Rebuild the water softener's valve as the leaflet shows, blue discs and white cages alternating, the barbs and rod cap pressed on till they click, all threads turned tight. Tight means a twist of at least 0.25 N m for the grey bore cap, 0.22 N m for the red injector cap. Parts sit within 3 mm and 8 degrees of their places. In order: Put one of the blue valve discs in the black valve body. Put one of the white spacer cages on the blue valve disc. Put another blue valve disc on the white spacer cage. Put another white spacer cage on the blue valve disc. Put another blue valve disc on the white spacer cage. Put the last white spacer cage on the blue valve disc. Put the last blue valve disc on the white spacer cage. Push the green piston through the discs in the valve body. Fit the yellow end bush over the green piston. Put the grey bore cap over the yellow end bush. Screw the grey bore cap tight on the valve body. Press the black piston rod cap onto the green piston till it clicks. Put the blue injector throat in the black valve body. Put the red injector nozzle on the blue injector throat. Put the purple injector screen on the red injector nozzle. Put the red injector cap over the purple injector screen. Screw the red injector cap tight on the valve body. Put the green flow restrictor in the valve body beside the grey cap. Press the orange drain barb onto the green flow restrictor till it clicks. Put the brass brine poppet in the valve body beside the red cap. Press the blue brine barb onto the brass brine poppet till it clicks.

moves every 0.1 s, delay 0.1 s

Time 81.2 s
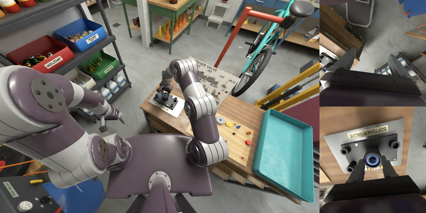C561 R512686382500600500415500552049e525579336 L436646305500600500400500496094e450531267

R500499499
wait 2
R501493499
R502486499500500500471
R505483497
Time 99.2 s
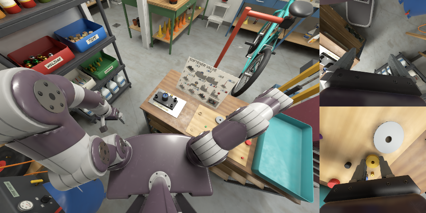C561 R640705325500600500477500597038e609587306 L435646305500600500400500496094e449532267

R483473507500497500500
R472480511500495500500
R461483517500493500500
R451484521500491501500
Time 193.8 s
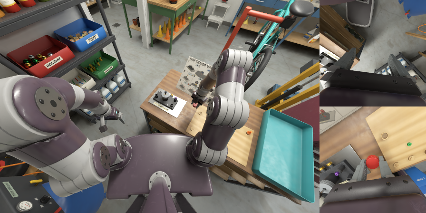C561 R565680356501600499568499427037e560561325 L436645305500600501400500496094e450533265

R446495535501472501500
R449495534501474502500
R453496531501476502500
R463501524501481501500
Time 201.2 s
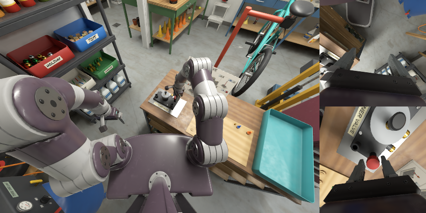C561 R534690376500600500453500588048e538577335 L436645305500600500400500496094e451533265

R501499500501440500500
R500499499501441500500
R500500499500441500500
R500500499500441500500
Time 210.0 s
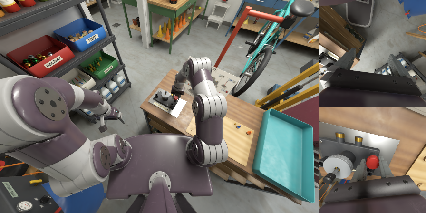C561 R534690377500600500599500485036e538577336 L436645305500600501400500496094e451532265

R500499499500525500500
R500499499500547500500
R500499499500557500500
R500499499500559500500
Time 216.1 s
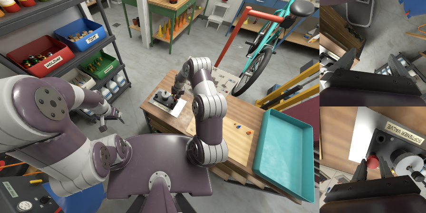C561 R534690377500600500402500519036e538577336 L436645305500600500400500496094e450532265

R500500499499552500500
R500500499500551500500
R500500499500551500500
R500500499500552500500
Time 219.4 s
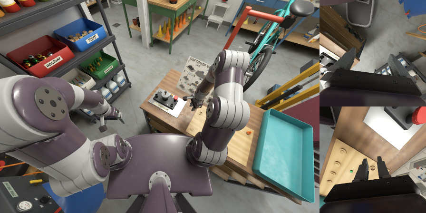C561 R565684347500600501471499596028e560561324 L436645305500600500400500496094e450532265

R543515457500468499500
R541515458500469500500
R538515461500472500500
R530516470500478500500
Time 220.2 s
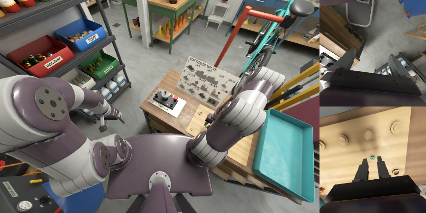C561 R592699319499600500415499553028e588572314 L435645305500600501400500496094e450532265

R501501501
hold
hold
hold
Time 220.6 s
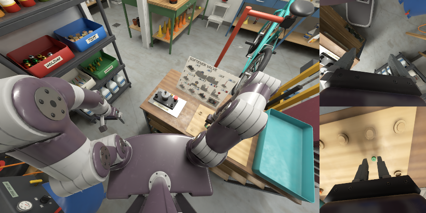C561 R593700319500600500415500553028e587574312 L435645305500600501400500496094e450532265

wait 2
R500503501
R500508502
R500513503
R500515503
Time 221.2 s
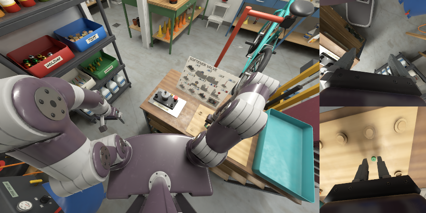C561 R594702320500600500415500553028e587576313 L435645305500600501400500496094e450532265

R501513503
R500509501
R500504500501500500500
R499500499
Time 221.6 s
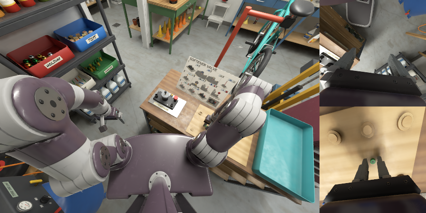C561 R594708321500600499415500553028e587582314 L435645305500600501400500496094e450532265

hold
R500499499500500500484
hold
hold
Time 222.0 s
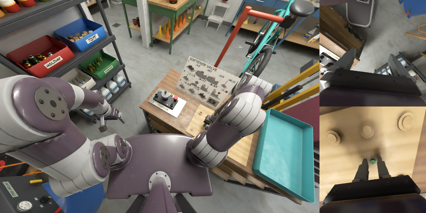C561 R594708321500600500415500553015e588582315 L435645305500600501400500496094e450532265

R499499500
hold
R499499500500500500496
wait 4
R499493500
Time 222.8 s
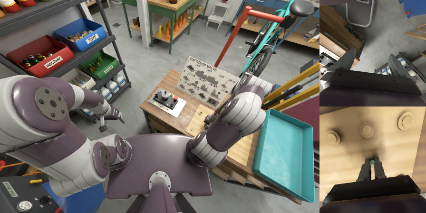C561 R594708321500600500415500553015e588582315 L435645305500600501400500496094e450532265

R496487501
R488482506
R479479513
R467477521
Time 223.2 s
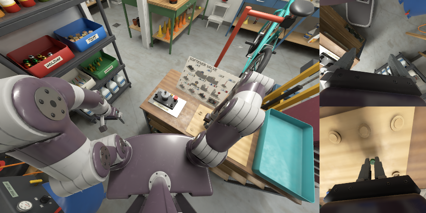C561 R589701324500600500415500553015e583575317 L435645305500600501400500496094e450532265

R457478526500500500500e464478526 Le500500500
R452478529
R450479529
R449479530
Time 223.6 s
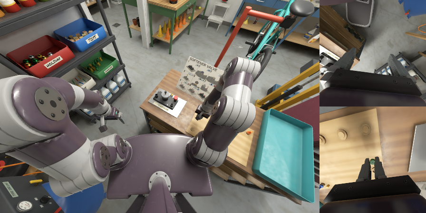C561 R570691337501600500415501553015e565566324 L436645305500600500400500496094e450532265

R449478531
R449477532
R450477532
R450477532
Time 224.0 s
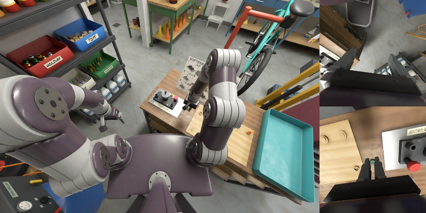C561 R549682350501600500415501553015e547560325 L436645305500600500400500496094e451532265

R450477533
R450477533
R450477532
R454479529500500502500
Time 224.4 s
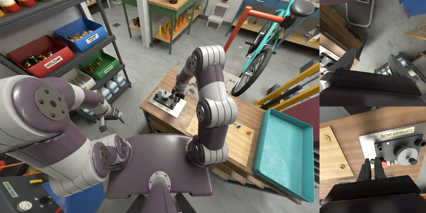C561 R530673362501600500415501553015e537558324 L436645305500600500400500496094e451532265

R458482526
R462488524
R464494523
R465498523
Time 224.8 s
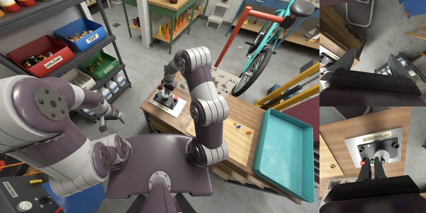C561 R513667373500600500415500553015e528561326 L436645305500600501400500496094e451532265

R467501522
R473505518
R479511513
R481520512
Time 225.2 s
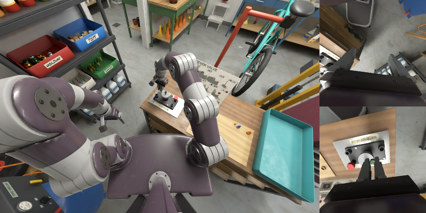C561 R500668382500600500415500553015e521569329 L436645305500600501400500496094e451532264

R481530512
R486537510
R492539505
R497531501
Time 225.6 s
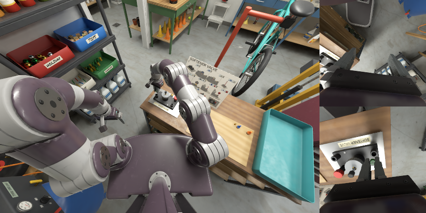C561 R493681386500600499415501553015e516583334 L436645305500600501400500496094e451532264

R500520499
R502509499
hold
hold
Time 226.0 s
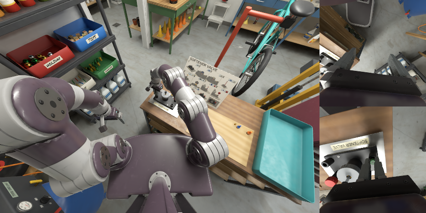C561 R492689387500600500415500553015e515590336 L436645304500600501400500496094e451532264

hold
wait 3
R501503499
R501508500
R501509500
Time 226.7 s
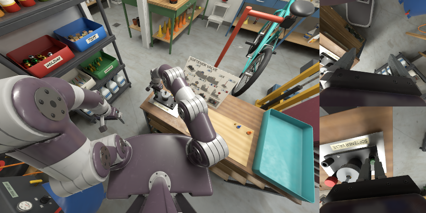C561 R493690387500600500415500553015e515592336 L436645305500600501400500496094e451532265

R501508499
hold
hold
hold
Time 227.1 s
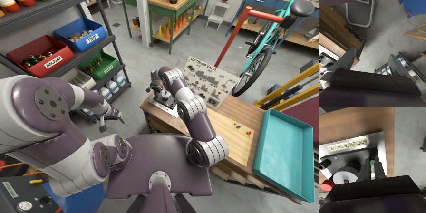C561 R493693387500600500415500553015e515594336 L436645305500600500400500496094e451532264

R501499499500500500510
hold
hold
hold
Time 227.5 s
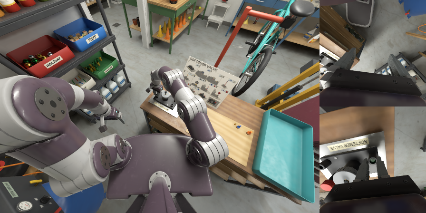C561 R493693387500600500415500553025e515594336 L436645305500600500400500496094e451532265

hold
hold
R501493499
R501484499
R501470499
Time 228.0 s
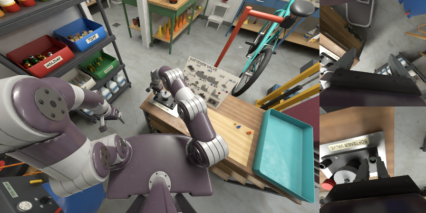C561 R493691387500600500415500553025e515593336 L436645304500600500400500496094e451532264

R502460498
R509456495
R519459492
R532468486
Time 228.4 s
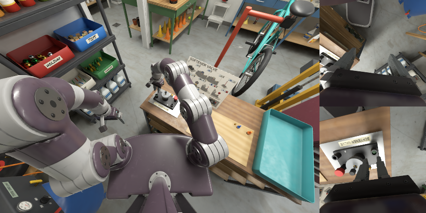C561 R495675386500600501415499553025e517581333 L436645304500600500400500496094e451532265

R545478480
R554488475
R558496473
R560502473
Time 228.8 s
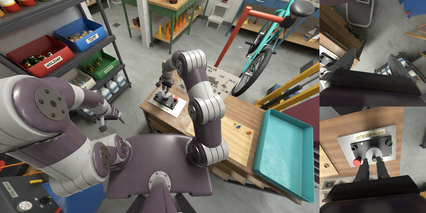C561 R514667378499600501415499553025e527565328 L436645305500600500400500496094e451532265

R560504473
R559506473
R559507472
R559508472
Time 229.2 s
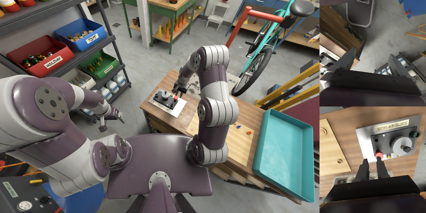C561 R542670366499600500415499553025e544557324 L436645305500600500400500496094e451532265

R559508473
R559508473
R559508473
R559508473
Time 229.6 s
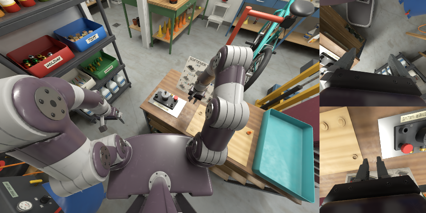C561 R564673356499600500415499553025e555557322 L436645305500600500400500496094e450532265

R558509473
R558509473500500498500
R558508473e539505490 Le501500500
R558508473
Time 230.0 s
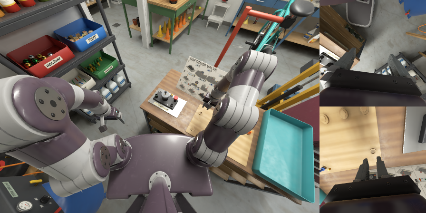C561 R589677346499600500415499553025e572558318 L435645305500600501400500496094e450532265

R559509473
R559509473
R558508473500500499500
R558508473
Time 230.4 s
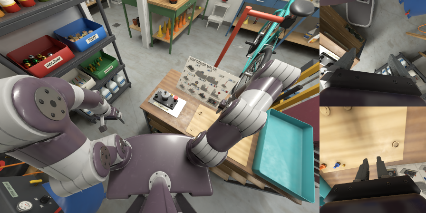C561 R614681335499600500415499553025e588562312 L435645305500600501400500496094e450532265

R558508474
R558509474
R558509474
R558509474
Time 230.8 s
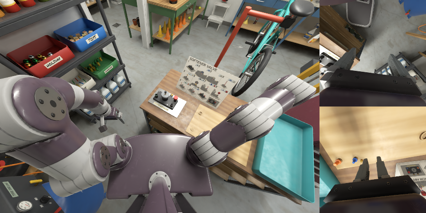C561 R642685323499600500415499552025e606573302 L435645305500600501400500496094e450532265

R558508474
R556508474
R552508476
R541511481
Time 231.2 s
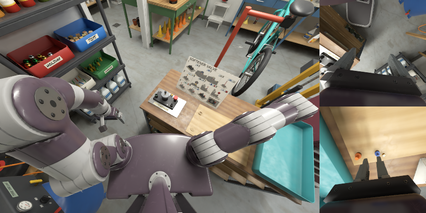C561 R663688314499600500415499553025e614583296 L435645305500600501400500496094e450532265

R529514487
R516515492
R507514496
R501509499
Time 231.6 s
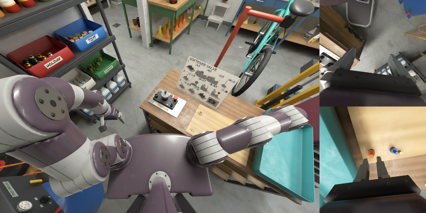C561 R674695309499600499415500553025e620598291 L435645305500600501400500496094e450532265

hold
hold
hold
hold
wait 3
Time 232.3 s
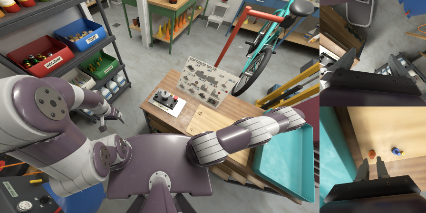C561 R674696309500600499415500553025e620598291 L435645305500600501400500496094e450532265

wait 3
R497502497
R497506495
R497512495
R497517496
R498516498
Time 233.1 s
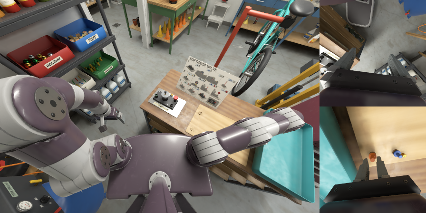C561 R673700307500600499415500553025e621602291 L435645305500600501400500496094e450532265

R499511500
R499505500
hold
hold
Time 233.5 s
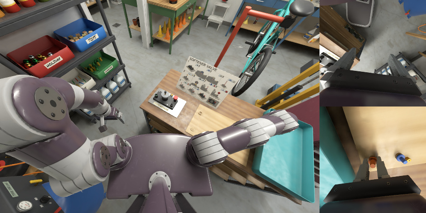C561 R673704307500600499415500553025e621604291 L435645305500600501400500496094e450532265

R499499500501500500475
hold
hold
hold
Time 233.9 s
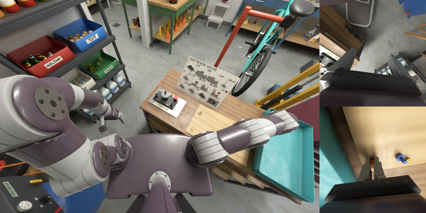C561 R673704307500600500415500553013e621604290 L435645305500600501400500496094e450532265

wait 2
R499493500
R498485500
R493475503
R484469506
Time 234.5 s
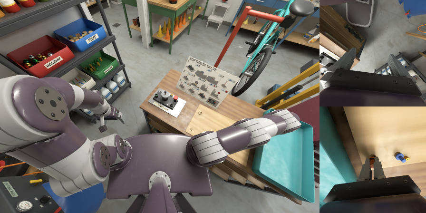C561 R672701307500600500415500553013e620598291 L435645305500600501400500496094e450532265

R471468512
R459470517
R450476521499500501500
R445481523
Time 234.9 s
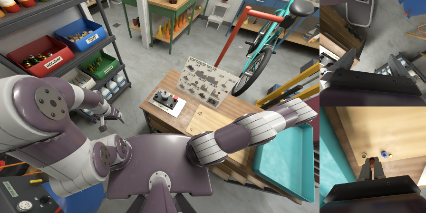C561 R662689312501600501415500553013e615584294 L435645305500600501400500496094e450532265

R442486525
R441488525
R441489525
R441489525
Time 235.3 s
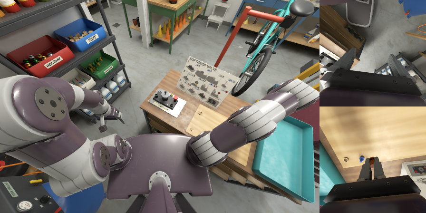C561 R635683324501600500415501553013e600567303 L435645305500600500400500496094e450532265

R442489525
R441489525500500501500
R441489525
R442490525
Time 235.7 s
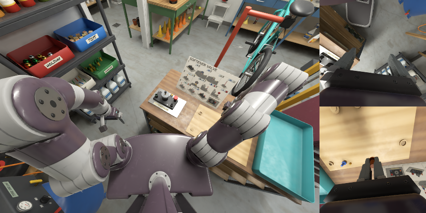C561 R614679333501600500415501553013e589561309 L435645305500600500400500496094e450532265

R442490525
R441490525
R441489525
R442489525
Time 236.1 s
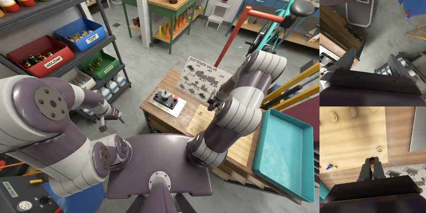C561 R586674345501600500415501553013e569556317 L435645305500600500400500496094e450532265

R442490525
R442490525
R442490526
R442490526
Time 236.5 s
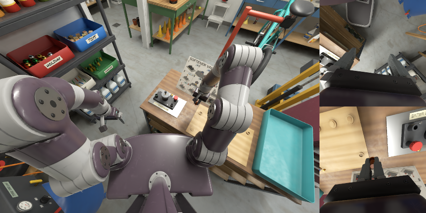C561 R562670356501600500415501553013e553554320 L436645305500600500400500496094e450532265

R442489525
R442489525
R442490526
R441491526500500501500
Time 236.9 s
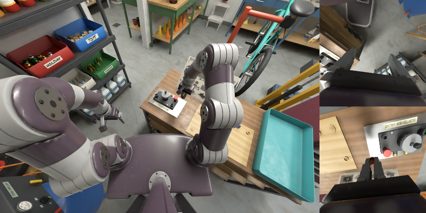C561 R538666367501600500415501553013e539556323 L436645305500600501400500496094e451532265

R441492525
R442494525
R445499524
R450506522
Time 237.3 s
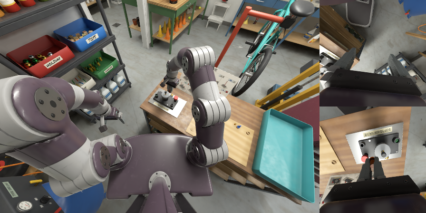C561 R516663376501600500415501553013e529561326 L436645305500600501400500496094e451532265

R456519519
R463532516
R473540511
R483540507
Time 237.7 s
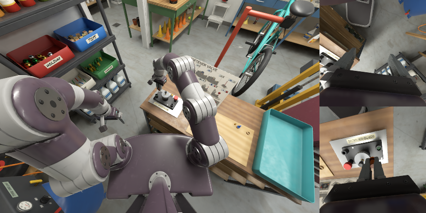C561 R496673386501600499415502553013e517580333 L436645305500600501400500496094e451532264

R492531503
R497520500
R500510499
R501503499500500501500
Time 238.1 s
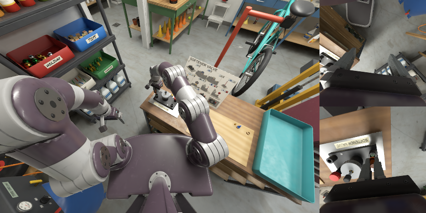C561 R492684387501600500415501553013e515587335 L436645304500600501400500496094e451532264

hold
hold
hold
hold
